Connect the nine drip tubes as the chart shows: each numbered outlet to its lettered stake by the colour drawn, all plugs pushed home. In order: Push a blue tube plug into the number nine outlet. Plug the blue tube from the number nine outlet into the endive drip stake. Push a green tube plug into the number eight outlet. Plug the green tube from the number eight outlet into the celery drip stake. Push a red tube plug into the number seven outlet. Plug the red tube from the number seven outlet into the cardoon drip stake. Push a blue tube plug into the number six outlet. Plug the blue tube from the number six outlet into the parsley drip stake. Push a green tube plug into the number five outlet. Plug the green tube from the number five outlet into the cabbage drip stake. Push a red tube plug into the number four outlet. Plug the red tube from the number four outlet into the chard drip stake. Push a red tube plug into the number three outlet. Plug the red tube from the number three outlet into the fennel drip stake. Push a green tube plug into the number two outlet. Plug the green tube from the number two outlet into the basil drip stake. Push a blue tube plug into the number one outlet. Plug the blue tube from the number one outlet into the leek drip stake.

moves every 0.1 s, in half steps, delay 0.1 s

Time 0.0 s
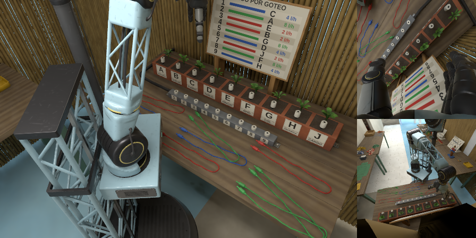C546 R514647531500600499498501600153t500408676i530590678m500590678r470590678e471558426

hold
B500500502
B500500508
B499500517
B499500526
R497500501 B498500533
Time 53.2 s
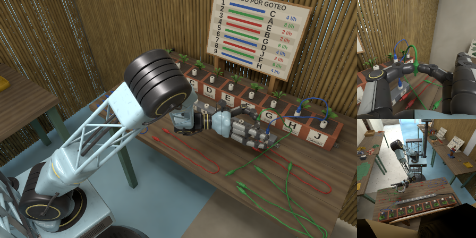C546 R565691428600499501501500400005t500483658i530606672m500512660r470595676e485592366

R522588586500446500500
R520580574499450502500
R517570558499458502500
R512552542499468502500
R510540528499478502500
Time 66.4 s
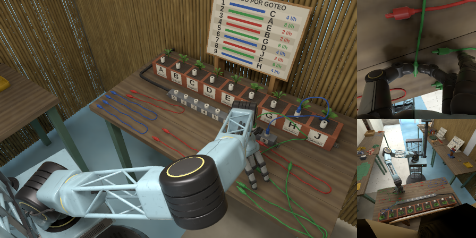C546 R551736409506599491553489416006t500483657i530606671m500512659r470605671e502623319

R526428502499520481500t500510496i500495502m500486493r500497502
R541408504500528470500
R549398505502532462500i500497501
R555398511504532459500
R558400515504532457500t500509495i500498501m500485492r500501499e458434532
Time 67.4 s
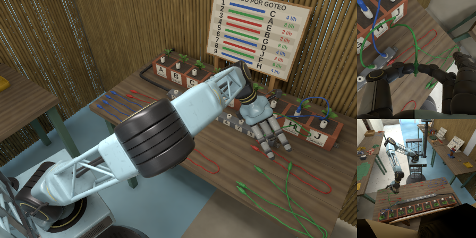C546 R575691415555582484500481402006t500484658i530597675m500512660r470601674e485593332

R542430549506514449500e493482557
R536440555506510446500e499492563
R530448563504504446500e504500565
R519460571504496446500e510508562
R509472577503486447500e515516553
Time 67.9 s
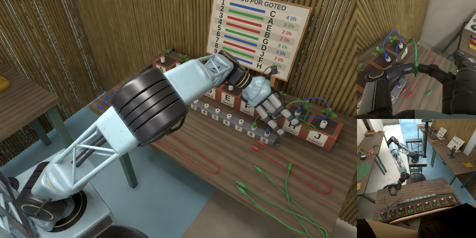C546 R587673428583552480482491402006t500484658i530597675m500512660r470598675e483589347

R501488580503476452500e519520537
R494500576504466457500e521524520
R487512572505458464500e524524501
R483520568504454471500e525528486
R479524566504452475500
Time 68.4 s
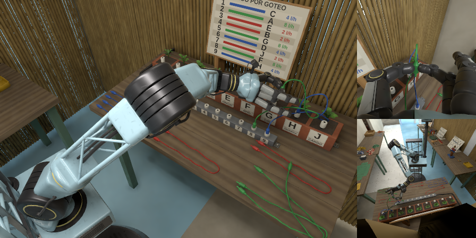C546 R587669450599515506506499400006t500483658i530597675m500512660r470598675e488595355

R477532565506450480500
R470540570506454485500
R464552578503462490500
R458562584501474494500
R456568583e542566549
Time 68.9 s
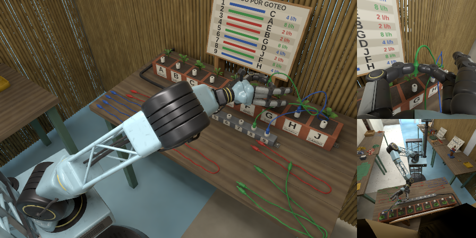C546 R580677467592501539539500408006t500483658i530597675m500512660r470598675e495603353

R461568574
R471562559500498500500
R481548540
R492536523
R499524511t500507496i500501500m500487493
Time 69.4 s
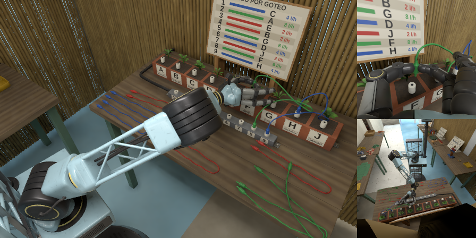C546 R572693484590500544544500410006t500483658i530597675m500512660r470598675e503618366

Rt500505497i500504498m500490495r500503498
Rt500503499i500508496m500494498r500508496
Ri500511494r500511494
R500500500i500511493m500494497r500512494
Rt500504498i500508495m500493497r500508495
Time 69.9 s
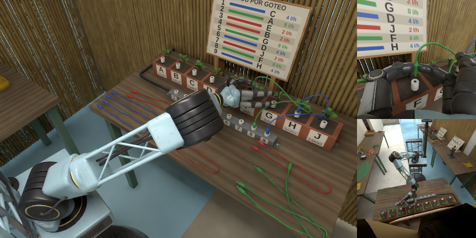C546 R572696486589500545545500411007t500483658i530606671m500513661r470605671e504620367

Ri500506496r500506496
hold
Ri500503498r500503498
hold
hold
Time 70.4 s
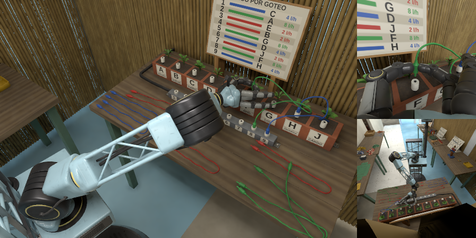C546 R572696486589500545545500411007t500483658i530613666m500512661r470613666e504620367

R498504499i500502499r500501499
R498508499r500502499
R498512499i500502499r500502498
R499512497501502498500i500501499r500502498
R499514497
